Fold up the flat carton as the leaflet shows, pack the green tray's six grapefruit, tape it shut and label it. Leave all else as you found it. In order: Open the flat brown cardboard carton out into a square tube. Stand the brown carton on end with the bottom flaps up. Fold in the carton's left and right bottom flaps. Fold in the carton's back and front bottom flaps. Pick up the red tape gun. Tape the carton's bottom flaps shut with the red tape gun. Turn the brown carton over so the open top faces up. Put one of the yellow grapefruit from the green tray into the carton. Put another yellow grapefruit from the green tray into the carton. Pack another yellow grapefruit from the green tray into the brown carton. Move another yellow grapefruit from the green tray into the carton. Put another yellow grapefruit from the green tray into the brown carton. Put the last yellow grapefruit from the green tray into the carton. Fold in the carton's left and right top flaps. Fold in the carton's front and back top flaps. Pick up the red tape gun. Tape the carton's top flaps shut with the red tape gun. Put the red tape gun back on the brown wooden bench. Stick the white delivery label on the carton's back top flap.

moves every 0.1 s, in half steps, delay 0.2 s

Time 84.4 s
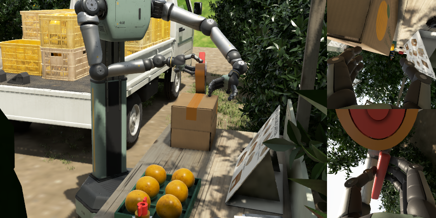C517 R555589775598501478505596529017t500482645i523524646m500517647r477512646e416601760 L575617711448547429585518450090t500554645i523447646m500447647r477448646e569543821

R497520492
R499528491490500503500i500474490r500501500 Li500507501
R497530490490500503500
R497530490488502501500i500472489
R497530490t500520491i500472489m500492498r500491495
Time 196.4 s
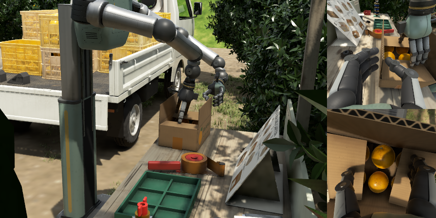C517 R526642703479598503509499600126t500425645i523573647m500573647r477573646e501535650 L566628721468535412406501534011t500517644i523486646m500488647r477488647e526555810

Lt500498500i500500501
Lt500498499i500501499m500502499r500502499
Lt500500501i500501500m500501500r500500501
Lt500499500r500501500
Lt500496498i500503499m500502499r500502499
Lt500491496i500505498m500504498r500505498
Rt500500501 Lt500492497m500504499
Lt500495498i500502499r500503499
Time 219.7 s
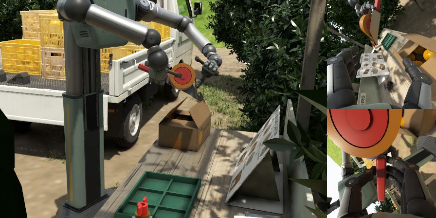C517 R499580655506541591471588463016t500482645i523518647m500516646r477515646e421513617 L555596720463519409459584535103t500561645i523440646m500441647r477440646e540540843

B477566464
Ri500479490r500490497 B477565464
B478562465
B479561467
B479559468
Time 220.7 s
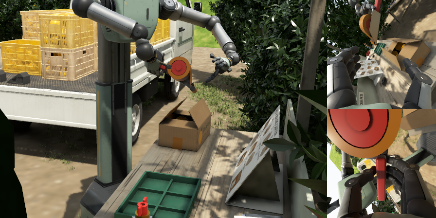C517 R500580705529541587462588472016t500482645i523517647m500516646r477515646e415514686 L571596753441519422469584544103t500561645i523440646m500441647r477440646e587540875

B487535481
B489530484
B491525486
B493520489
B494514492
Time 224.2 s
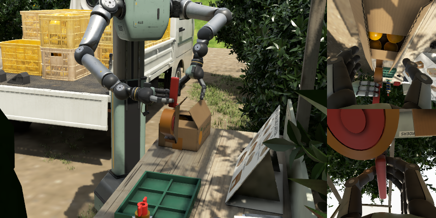C517 R513608648594505467533504594016t500482645i523516646m500516646r477516647e404575734 L538618709480591463594507466103t500561645i523440646m500441647r477440646e586526799

R501494504498500501500
hold
L501496504
R501496504
L504498505
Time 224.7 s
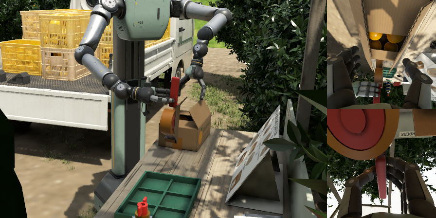C517 R513608648594505467533504594016t500482645i523516646m500516646r477516647e404575734 L538618709480591463594507466103t500561645i523440646m500441647r477440646e585526798

R504494505 L505498506
hold
hold
hold
R501498509502500499500 L500524503t500495500i500504500m500502500r500504500
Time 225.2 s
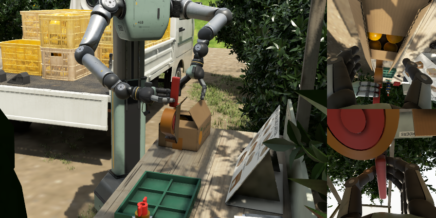C517 R514608648594505467533504594016t500482645i523516646m500516646r477516647e404575734 L539618709480591463594507466103t500561645i523440646m500441647r477440646e586526799

R503498515503500498500 L497550502t500492500i500507500m500506500r500507500
R506500518502500496500 L496560505501500502500t500489500i500510500m500509500r500510500
R505498516501502494500 L500556503500500503500t500491500i500511500m500511500r500511500
R506498518502502496500t500522490r500488496 L498558504500500503500t500505500i500501500m500511499r500511500
R505498516502500496500 L498556507501500504500m500511499r500512500
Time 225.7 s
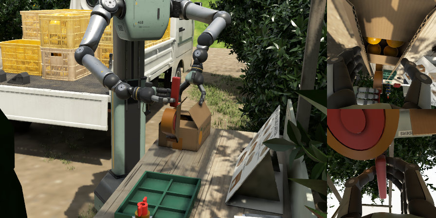C517 R514608651594504467533501594016t500482645i523516646m500516646r477516647e403577736 L538628709479591463594508466089t500554645i523447646m500448647r477448646e583533798

R505500516502500496500 L498548507t500503500i500502500m500499500r500501500
R506502515502500496500 L499540506t500494501i500507501m500499501r500499500
R506500515504500495500 L500538507502500503500r500498500
R507500512504500495500 L502536506t500489501i500511501m500504500r500504500
L500528507t500489501i500510501m500505500
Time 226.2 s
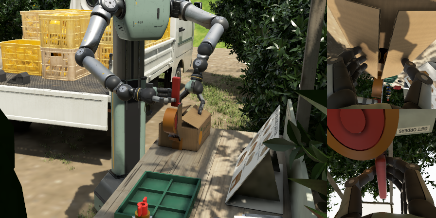C517 R516609655594501466534497594016t500482645i523516646m500516646r477516647e404579738 L537637709477590463594510466085t500557645i523448646m500455647r477456646e581539797

Lt500489501i500511501m500505500r500505500
R500496503 Lt500488501i500512501m500505500r500504500
Lt500487500i500514501r500504500
Lt500486500m500504500r500504500
Lt500486499i500515500m500504499r500505499
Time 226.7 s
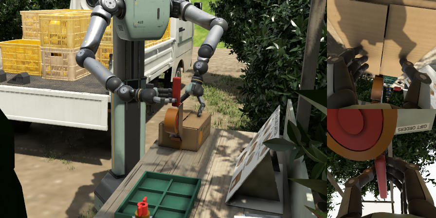C517 R516609656594499466534496594016t500482645i523515645m500516646r477516647e404580739 L538639709477590463594511466074t500552645i523449646m500461647r477462646e581540797

Lt500486499i500516500m500505499r500505499
R503496500r500487495 Lt500486499i500518499m500505499r500505499
Lt500487499i500519500m500505500r500504500
R501496502 L500514507
Li500511500m500501500r500499501
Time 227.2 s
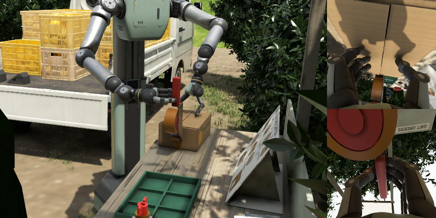C517 R516609655594499466534496594016t500482645i523515645m500516646r477516647e404580738 L537640709476590464594511466055t500540644i523456646m500467646r477469645e580540797

Lt500497500i500508500m500498500r500497500
R500496503508502497500i500482493 Lt500501500i500506500m500496500r500496500
R501498504520502493500 L502514506501500502500t500502501i500505500r500496500
R502498506529500489500 L502516506t500503501m500497500
R502498506535500487500 Lt500504501
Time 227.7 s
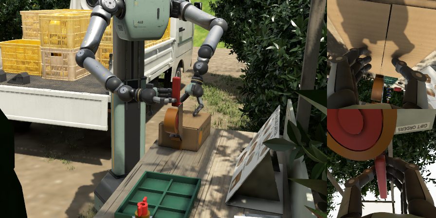C517 R516609655594499465534491593016t500481645i523514645m500515646r477516647e404580739 L537640709475590464593512466049t500534643i523460646m500467646r477467646e580540797

R502498506536500488500t500524489i500488494r500484494 L502518506501500502500i500504500r500498500
R502496506536498488500i500491495m500490496r500482493 L502520506502500503500i500504501m500498501
R502490506530498490500 Lt500505502
R503484508518500494500i500496498m500491496r500478491 L500520507
R503474508512500496500
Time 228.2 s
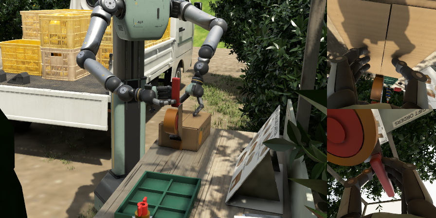C517 R515609655594499465532462587018t500479646i523507643m500514646r477521648e404582741 L537640709474590464593514467052t500533643i523460646m500464647r477464646e580541797

R503464508t500527488i500498500m500492497r500476491
R501462509506498498500 Li500503500
R503462510
R507468520496498501500i500499500
R513478535480500507500
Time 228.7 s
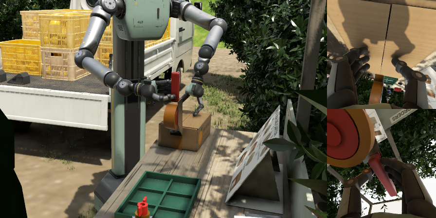C517 R515601656594500465532459586018t500478646i523506643m500514646r477522648e401581741 L537640709474590464593513467053t500533643i523460646m500463647r477464646e580541797

R517488547470500510500
R519490550464498512500
R518492551462498513500
R519490553464500512500t500528488
R521492556464500512500
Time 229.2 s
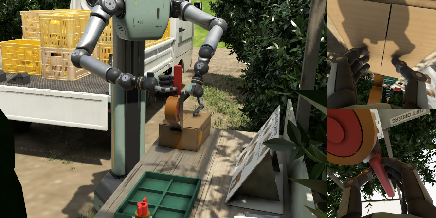C517 R518597665594499466534487593017t500479645i523508644m500514646r477520648e395580743 L537640709475590464593513467053t500533644i523460646m500463647r477464646e580541797

R521496559465500513500
R521496559470500510500
R521498559476500508500t500526488m500490496
R520504557482500506500
R520506555488500504500
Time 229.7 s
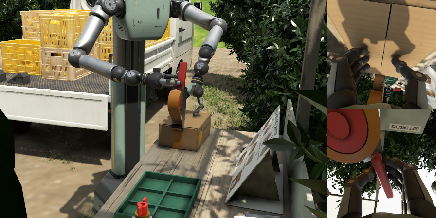C517 R523595680594499466533522592017t500480645i523510644m500515646r477520648e392581746 L537640709475590464593513467053t500533644i523460646m500463647r477464646e580541797

R519506553494500502500
R519506553496500501500
R515510544492500503500
R509508526485500506500i500497499r500476490
R505504511486498505500
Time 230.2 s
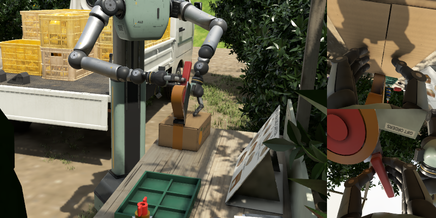C517 R529596694594499466532534588017t500480645i523510644m500515646r477521648e392584750 L537640709475590464593513467053t500533644i523460646m500463647r477464646e580541797

R502502503494500502500
hold
hold
hold
R502498499 L500494507t500507502i500502501m500499500r500498501
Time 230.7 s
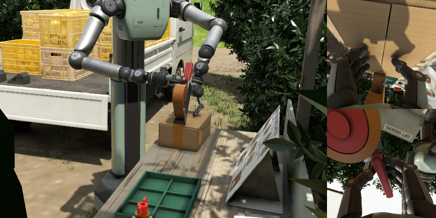C517 R529597697594499466531542585017t500481645i523511644m500515646r477520647e392585750 L537640709475590464593513467053t500533644i523460646m500463647r477464646e580541797

L508470507499502506500t500513502i500496501m500493500r500492501
R501496502 L542450499479508515500t500517501i500488500m500486500r500486501e552486551
R500496507 L576446499457514526500t500516500i500486500m500485500r500486500e575502589
R503496510 L596456502446518532500t500511499
L597474501445518530500
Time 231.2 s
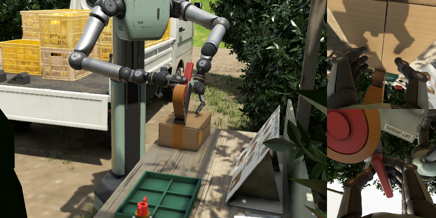C517 R530597696594499466531542585017t500481645i523511644m500515646r477520647e392584750 L543633708467584457591516462075t500547646i523454647m500454647r477454647e590539807

R502496503 L586510496450516527500
L566546496461512521500t500501500
R499496498 L536554498477506512500
L511544502489502505500
R500496503 L501530502496500501500
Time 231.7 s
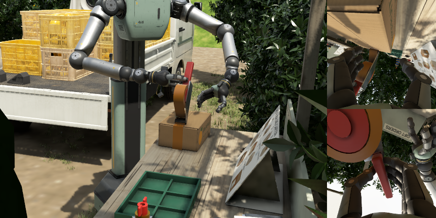C517 R530597697594499466531542585017t500481645i523511645m500516646r477520647e392584750 L564635707442550435580517442090t500554645i523447647m500447647r477448647e591554818

R500496507 L500526503
R505498516506498498500i500496500m500489496 L497514502
R509502526512498496500 L496514505i500502500
R515506544505500496500
R520512562496500501500 Li500502500
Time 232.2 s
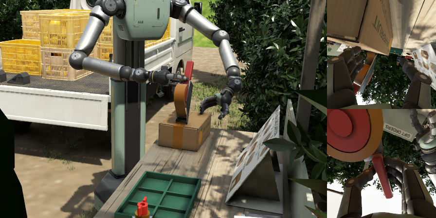C517 R531596699594499467531539587017t500481645i523511645m500515646r477520647e393585751 L565640706441547434579517441090t500555645i523446647m500447647r477448647e587558816

R523514572492500503500
R525514576492500503500 Li500503501
R525512576494500502500
R527510577496500501500i500498499r500475490 Li500504501
R526508580498500501500
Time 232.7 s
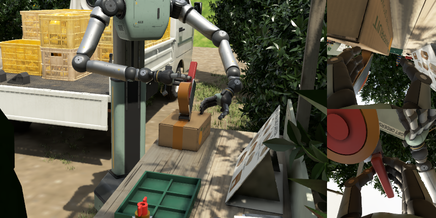C517 R538599716594499467530545584017t500481645i523510645m500516646r477521647e396591758 L565640706441547434579518441090t500555645i523445646m500447647r477448647e587559816

R525504578500500500500
R526504580500500500500
R526504580500500500500 Li500505501
R526504580
R526504580500500500500
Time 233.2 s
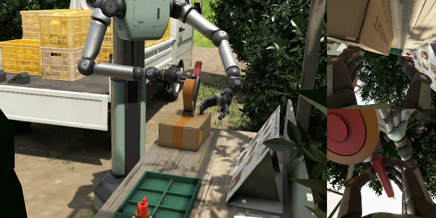C517 R545600738594499467529549582017t500481645i523511645m500516646r477521647e402597769 L565640706441546434579518441090t500555645i523446646m500447647r477448647e587559816

R524504574497500500500 Li500505501
R522506568496500501500
R517504554488500504500 Li500506501
R513504548478500507500
R506506545470500510500
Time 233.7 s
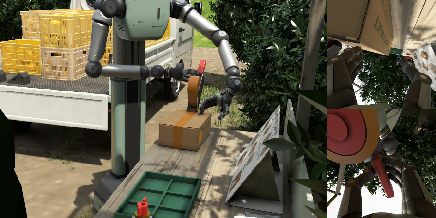C517 R553602758594499466528555579017t500481645i523511645m500516646r477521647e409602780 L565640706441546434579518441090t500555645i523446646m500447647r477448647e587559815

R501510546470500510500
R499520543478500507500i500487496r500484493
R497532540482500503500t500523489i500479493r500488495
R495540531488498501500 Li500507502
R493540515490500503500
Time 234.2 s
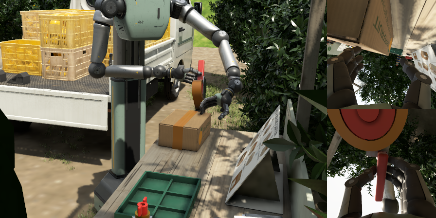C517 R554606770594500466523574564016t500482645i523520648m500516646r477512645e411603785 L565640706440546434579518441090t500555645i523446646m500447647r477448647e587559815

R492524499488500504500 Li500507501
R490506490484500505500
R492494486473500510500
R494492492462500513500
R496492495459500512500 Li500507501
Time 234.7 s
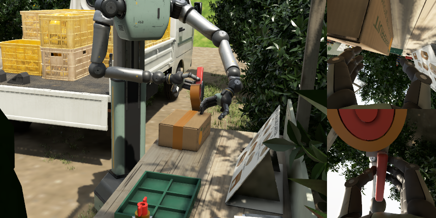C517 R553614772594499467520582554016t500482645i523520648m500516646r477513645e410603784 L565640707440546435579518441090t500555645i523446647m500447647r477448647e587559815

R499494498462500513500
R499494498474500509500i500478492r500489495
Li500508501
Ri500475490m500487495r500492496
hold
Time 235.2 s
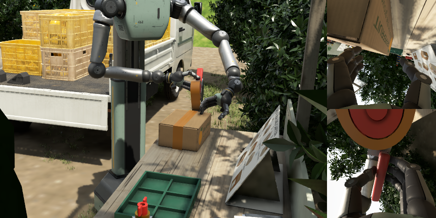C517 R553612772595500468511595531017t500482645i523523649m500517646r477511645e411602780 L565640707440546434579518441090t500555645i523446647m500447647r477448647e587559815

R497498492497502500500
R498496497508502497500 Li500508500
R497496500520500493500
R500496503526500488500
R499498506527500490500
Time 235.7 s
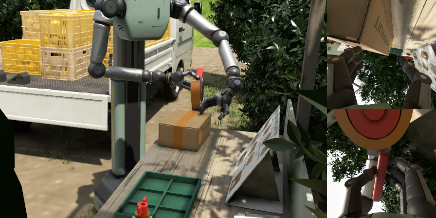C517 R553612771595500467514591540017t500482645i523521648m500516646r477512645e410602781 L565640707440546435579518441090t500555645i523447646m500447647r477448647e587559815

R494502505520500493500
R487504499509500496500
R488504497490500503500
R490498497471500508500
R496494498462500513500
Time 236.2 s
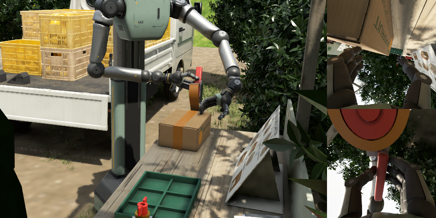C517 R551613772595499467518584551016t500482645i523520647m500516646r477512645e409602783 L565640707440546435579518441090t500555645i523447646m500447647r477448647e587559815

R499494498461500514500
R499494498473500507500r500491497 Li500509502
Ri500474490r500493498
R496498495494502502500
hold
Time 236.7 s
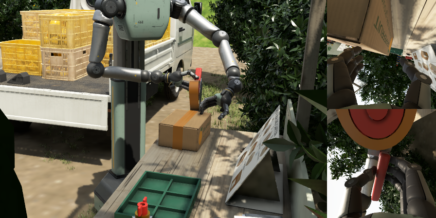C517 R551612772595499468511594531017t500482645i523523648m500517646r477511645e409602780 L565640707440546434579518441090t500555645i523447647m500447647r477448647e587559815

hold
R495498494490500503500
R495500494487500502500
R494500495485502503500i500473489r500495498
R492500493485502503500
